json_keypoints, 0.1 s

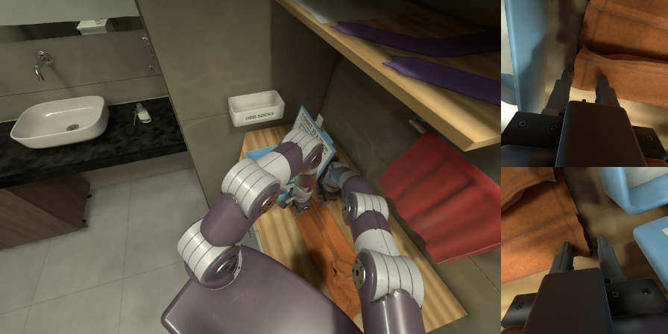R 565 34 867, 0 0 -100, 77 63 0, 38. L 455 114 867, 1 0 -100, -58 -82 0, 38. Base. Head 35 52. Camera 5 44 1701, 50 35 -79, 57 -82 0
{"right": {"points": [566.0, 34.1, 986.5, 543.1, 15.6, 866.7, 587.8, 52.2, 866.4]}, "left": {"points": [453.4, 114.3, 987.1, 437.8, 90.5, 867.0, 471.2, 137.6, 867.2]}, "base": [0.0, 0.0, 0.000], "head": [0.610, 0.909]}

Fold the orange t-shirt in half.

{"right": {"points": [564.9, 34.0, 980.9, 541.9, 15.6, 861.1, 586.4, 52.1, 860.7]}, "left": {"points": [453.3, 113.8, 983.4, 437.7, 90.0, 863.3, 471.0, 137.1, 863.6]}, "base": [-0.1, 0.0, 0.000]}
